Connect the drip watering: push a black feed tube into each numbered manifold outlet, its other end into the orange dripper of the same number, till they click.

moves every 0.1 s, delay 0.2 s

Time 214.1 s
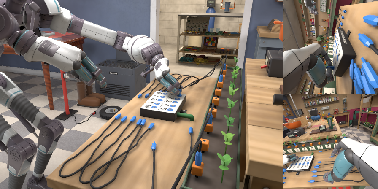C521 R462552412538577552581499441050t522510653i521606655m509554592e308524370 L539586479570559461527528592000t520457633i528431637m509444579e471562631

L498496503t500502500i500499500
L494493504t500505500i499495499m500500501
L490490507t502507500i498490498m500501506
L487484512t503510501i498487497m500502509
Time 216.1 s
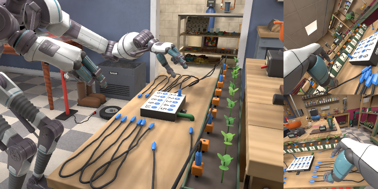C521 R462552412538577552581499442050t522510653i521606655m509554592e308524370 L540572513556575465460561568050t522490654i522394654m509446593e450580648

L508501518491487510500
L508500518491488510500
L507501519491488510500
L507502520491488510500
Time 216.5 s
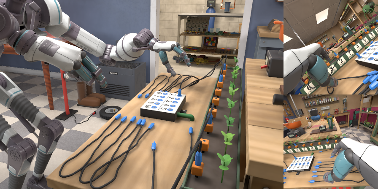C521 R462552412538577552581499442050t522510653i521606655m509554592e308524370 L543572521550579464439562550050t522490654i522394654m509446593e446586647

L506503520491488510500
L506503520491488510500
L506503519491488510500
L506503520491488510500
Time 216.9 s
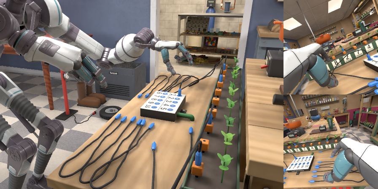C521 R462552412538577552581499442050t522510653i521606655m509554592e308524370 L546573530544581461423557530050t522490654i522394654m509446593e442591646

L505503521491488511500
L504505521491488511500
L504505521491488510500
L504505521491488510500
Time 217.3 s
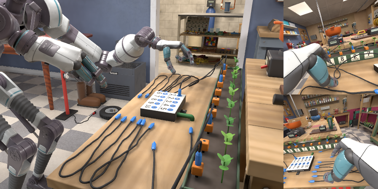C521 R462552412538577552581499442050t522510653i521606655m509554592e308524370 L548575539538581456411545508050t522490654i522394654m509446593e438596644

L503505522491488511500
L503506523492488511500e496505498
L503507523492488510500e495505499
L502508524491488510500
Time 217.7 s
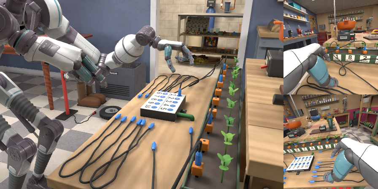C521 R462552412538577552581499442050t522510653i521606655m509554592e308524370 L550577548533580451406530486050t522490654i522394654m509446593e435600642

L501509525491488511500
L501512526491488511500
L501516526492489510500
L501520521495492507500
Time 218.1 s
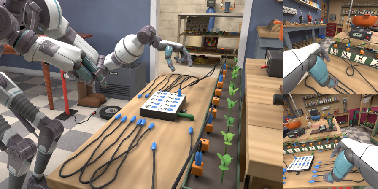C521 R462552412538577552581499442050t522510653i521606655m509554592e308524370 L550581559530578445407512466050t522490654i522394654m509446593e432603641

L501521514497495504500
L501514506
L500505502
hold
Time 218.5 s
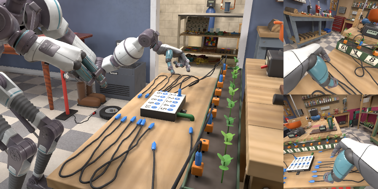C521 R462552412538577552581499442050t522510653i521606655m509554592e308524370 L550589566528576442410500456050t521490654i522394654m509446593e427607641

L500500500
hold
L500504500
L500508501
L500509502500500501500
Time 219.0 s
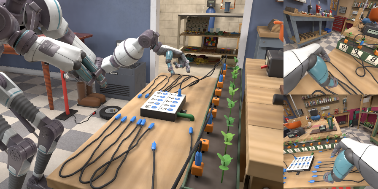C521 R462552412538577552581499442050t522510653i521606655m509554592e308524370 L551589566529576442410500456050t521490654i522394654m509446593e426607641

L500508502
L500508502
L501507503
L503504508
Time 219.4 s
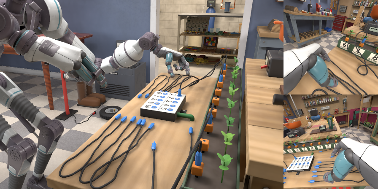C521 R462552412538577552581499442050t522510653i521606655m509554592e308524370 L550593567528577442410499456050t521490654i522394654m509446593e425608641

L506501515
L509500522500501501500e500490515
L512501527499504502500
L513502529499506503500
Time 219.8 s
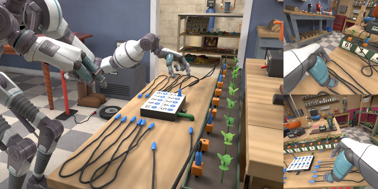C521 R462552412538577552581499442050t522510653i521606655m509554592e308524370 L552595572528577442410500456050t521490654i522394655m509446593e424607643

L514503530498506504500i499499500
L514503528498506504500
L514502526498506504500
L512502526499505503500
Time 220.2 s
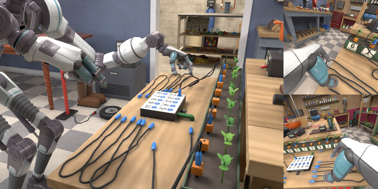C521 R462552412538577552581499442050t522510653i521606655m509554592e308524370 L558596584519577439407494464049t522490654i522394655m509446593e425601651

L511502525499503502500
L509503523500501501500
L507501518
L503493508501500497500
